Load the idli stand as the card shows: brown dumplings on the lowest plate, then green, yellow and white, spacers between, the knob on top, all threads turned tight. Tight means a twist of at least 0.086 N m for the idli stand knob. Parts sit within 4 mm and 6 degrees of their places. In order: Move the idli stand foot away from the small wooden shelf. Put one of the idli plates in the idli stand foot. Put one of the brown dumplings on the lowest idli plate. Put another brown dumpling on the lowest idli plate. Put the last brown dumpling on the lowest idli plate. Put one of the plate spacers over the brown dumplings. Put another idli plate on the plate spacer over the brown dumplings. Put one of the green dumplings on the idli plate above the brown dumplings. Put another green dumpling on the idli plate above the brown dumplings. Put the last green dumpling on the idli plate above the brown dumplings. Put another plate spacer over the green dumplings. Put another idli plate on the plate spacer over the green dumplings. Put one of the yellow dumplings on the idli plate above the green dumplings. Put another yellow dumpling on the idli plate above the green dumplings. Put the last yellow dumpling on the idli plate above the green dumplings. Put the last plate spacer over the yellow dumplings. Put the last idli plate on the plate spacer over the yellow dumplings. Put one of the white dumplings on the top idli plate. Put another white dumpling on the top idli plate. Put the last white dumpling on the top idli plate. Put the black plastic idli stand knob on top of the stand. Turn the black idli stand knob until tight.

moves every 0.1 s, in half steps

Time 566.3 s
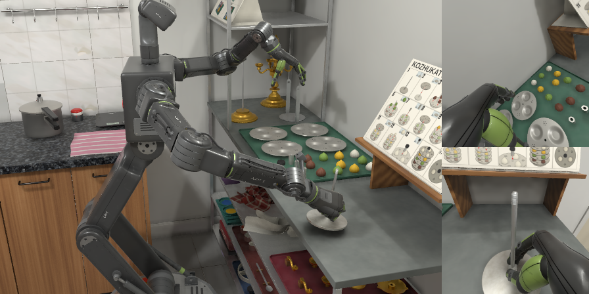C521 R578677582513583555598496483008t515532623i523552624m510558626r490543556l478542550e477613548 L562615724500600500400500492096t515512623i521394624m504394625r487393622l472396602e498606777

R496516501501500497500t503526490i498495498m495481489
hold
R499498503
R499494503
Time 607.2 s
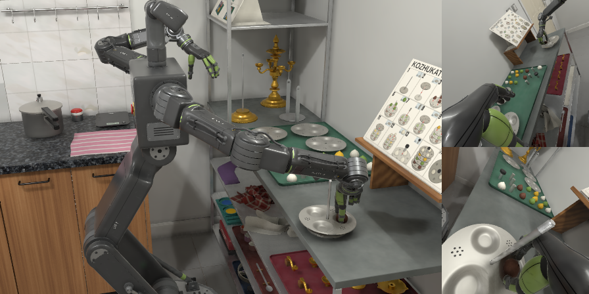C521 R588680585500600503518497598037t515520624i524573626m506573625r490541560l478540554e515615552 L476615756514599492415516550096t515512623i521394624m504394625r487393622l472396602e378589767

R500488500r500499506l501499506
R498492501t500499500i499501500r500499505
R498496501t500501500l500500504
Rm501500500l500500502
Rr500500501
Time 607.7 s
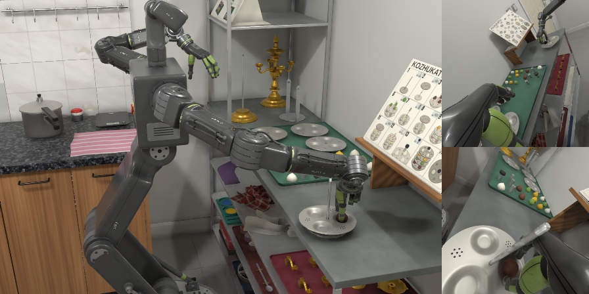C521 R588678585501600503518497598040t515520624i524574626m506574625r490540565l479539559e515615552 L476615756514599492415516550096t515512623i521394624m504394625r487393622l472396602e378589767

R500496500
R500480500
R498460505t500495500i500504500m500504500
R495446526
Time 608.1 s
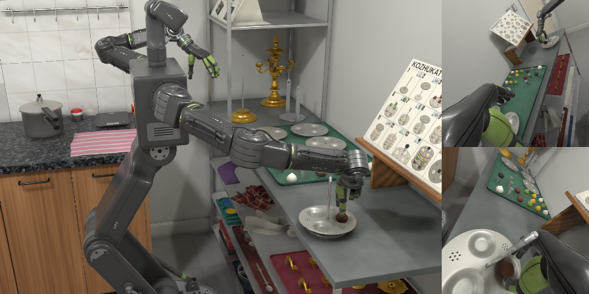C521 R588673585501600503518497598043t515518624i523576626m507576626r490540566l479539559e515613551 L476615756514599492415516550096t515512623i521394624m504394625r487393622l472396602e378589767

R490442553
R486456580e501478497
R484472598i500501500e508484505
R483482605e516492513
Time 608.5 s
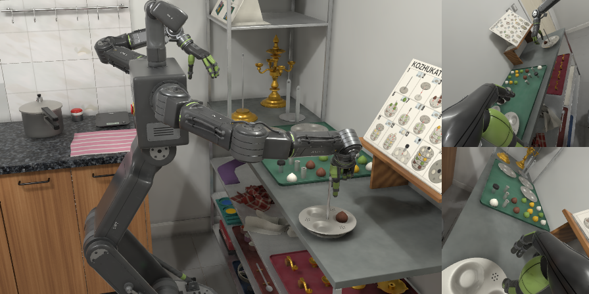C521 R585665603500600503518497598048t515515624i523578626m507578625r490540566l479539559e515609551 L476615756514599492415516550096t515512623i521394624m504394625r487393622l472396602e378589767

R484482607e515496516
R483482605e521494522
R483482605e529494530
R483482605e527494532
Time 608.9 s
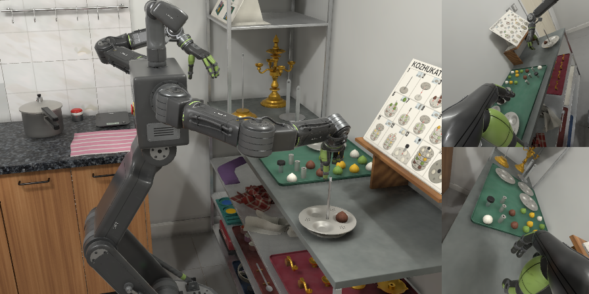C521 R582662626500600503518497598048t515515624i523578626m507578625r490540566l479539559e520608556 L476615756514599492415516550096t515512623i521394624m504394625r487393622l472396602e378589768

R483484605e532492539
R486488608e535492546
R487492606502502499500e538496554
R490494607e535498557
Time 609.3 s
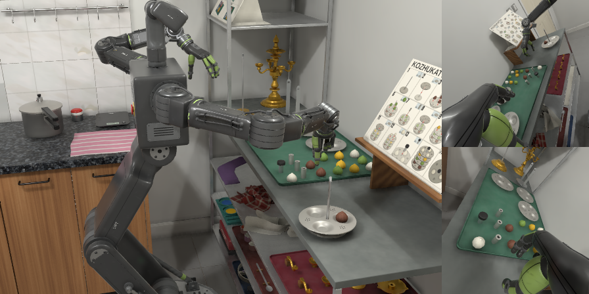C521 R579660649500600503518497598048t515515624i523578626m507578625r490540566l479539559e527606566 L476615756514599492415516550096t515512623i521394624m504394625r487393622l472396602e378589768

R492500606e536496565
R495508605500502500500
R500516605499504498500
R503524602501508497500
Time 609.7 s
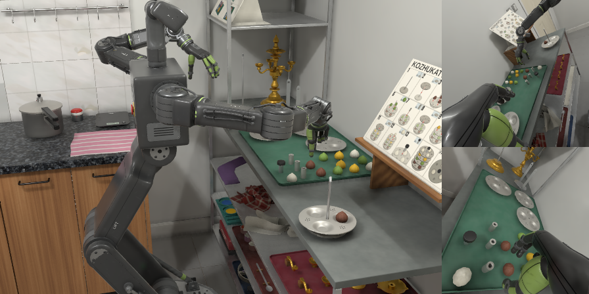C521 R579662673500600503520497598048t515515624i523578626m507578625r490540566l479539559e535607582 L476615756514599492415516550096t515512623i521394624m504394625r487393622l472396602e378590768

R506532598502510499500
R511538590502512499500e516514586
R513540579499512498500e510516582
R513534555499508498500e506512566
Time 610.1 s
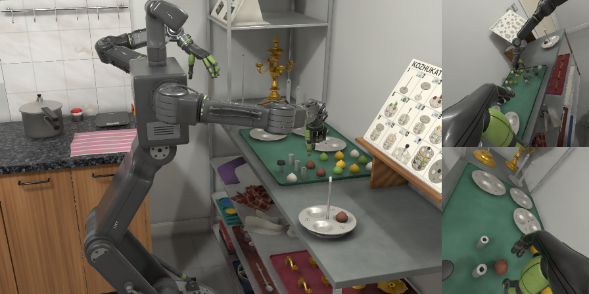C521 R581669690500600503528497596048t515515624i523578626m507578625r490540566l479539559e539610600 L476615756514599492415516550096t515512623i521394624m504394625r487393622l472396602e378589767

R509528535502506499500e501514542
R508510514
hold
hold
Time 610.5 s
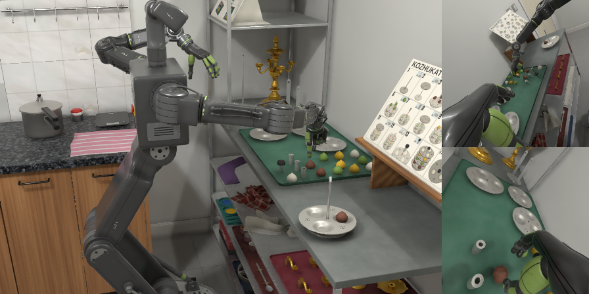C521 R582673695500600503530497595048t515515624i523578626m507578625r490540566l479539559e539612606 L476615756514599492415516550096t515512623i521394624m504394625r487393622l472396602e378589767

hold
hold
hold
hold
R498498494
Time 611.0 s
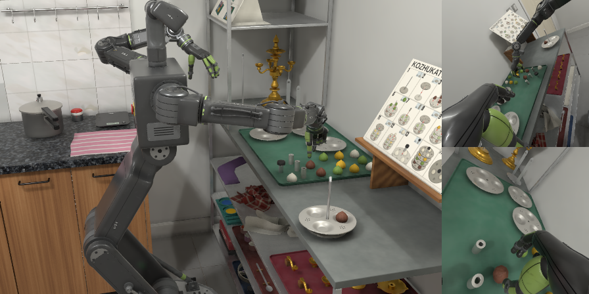C521 R582673695501600503530497595048t515515624i523578626m507578625r490540566l479539559e539612606 L476615756514599492415516550096t515512623i521394624m504394625r487393622l472396602e378589767

hold
hold
hold
R496510495
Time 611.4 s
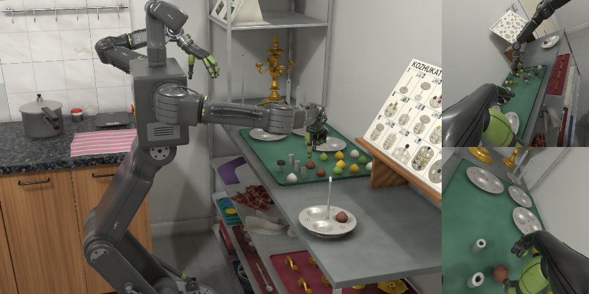C521 R582673694501600503530497595048t515515624i523578626m507578625r490540566l479539559e539612605 L476615756514599492415516550096t515512623i521394624m504394625r487393622l472396602e378589767

R495522491499498498500
R496538489
R496542491
R498540494
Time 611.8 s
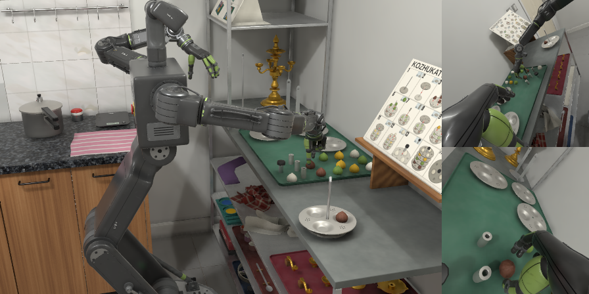C521 R582681693501600503529497596048t515515624i523578626m507578625r490540566l479539559e539616605 L476615756514599492415516550096t515512623i521394624m504394625r487393622l472396602e378589767

R499528496t500505500i500495500m500495500
R497514499500500500500
R499504498t500505500i500495500m500495500
R499502498t500504500i500494500m500494500
